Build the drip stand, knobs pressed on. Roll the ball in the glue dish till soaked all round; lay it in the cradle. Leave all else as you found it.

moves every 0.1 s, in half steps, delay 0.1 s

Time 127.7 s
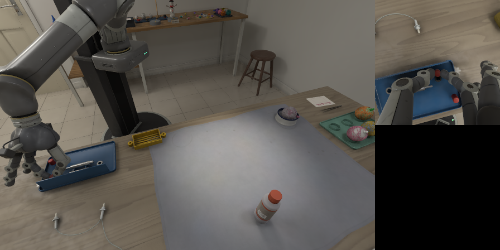C543 R385618327500594467400499497010t500482676i530604672m500516678r470604673e443513421

R473496550500486500500i500499500r500497501
R477512545500486500500
R486522531502490501500i500498501r500496502
R490526518502494501500i500496502r500495502
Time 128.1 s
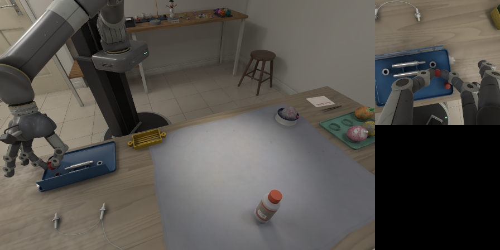C543 R381619336504594467401499487010t500482676i530602673m500516678r470600674e439508422

R495522509e498510493
R496518505e503514492
R499514502
Ri500498501r500499500
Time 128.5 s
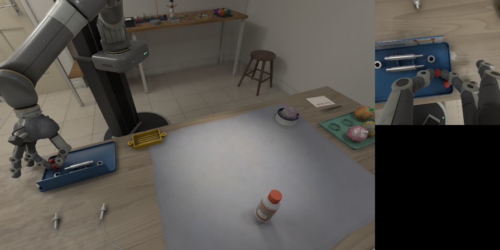C543 R379623338504594467401499485010t500482676i530598675m500516678r470595676e438510421

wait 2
Rt500508497m500487495
Rt500503499m500495498
Rt500499500i500501500m500501500
Rt500498500m500502500
Rt500496500m500503500
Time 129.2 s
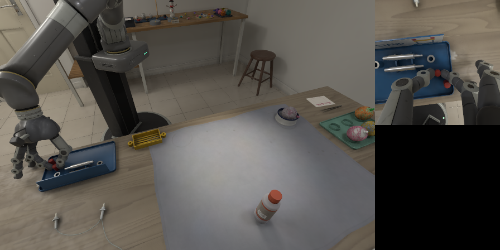C543 R379624338504594468401499485013t500481676i530598676m500518678r470594676e438510421

Rt500496500m500504500
Rt500495500i500512493m500504500r500513493
Ri500518489r500517491
Rr500521488
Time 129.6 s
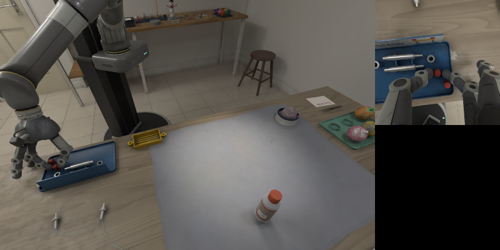C543 R379624338504595468401499485023t500476676i530607671m500522678r470604671e438510421

Ri500511492r500515491
Ri500507494r500512491
R500492500i500507494r500509493
R500482500i500507494
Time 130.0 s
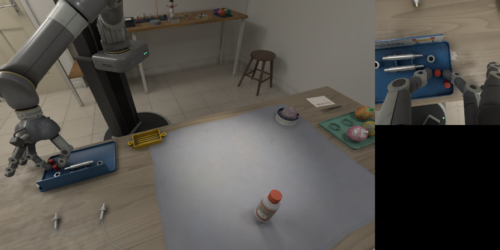C543 R379623338504595468401499485024t500475676i530619662m500523678r470621660e438510421

R500472500
R500470500i500503497r500501499
R500480500
hold
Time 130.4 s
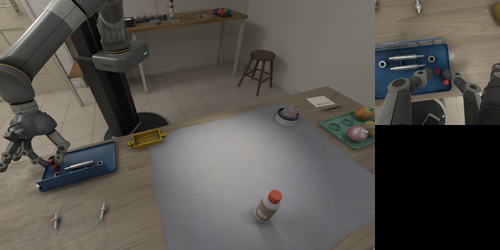C543 R379618338504594467401499485024t500475676i530624658m500523678r470624658e438507423

hold
R502500501497492497500t500504500m500495500
R503500499496484494500t500505500
R503500499494478494500t500505500m500495500
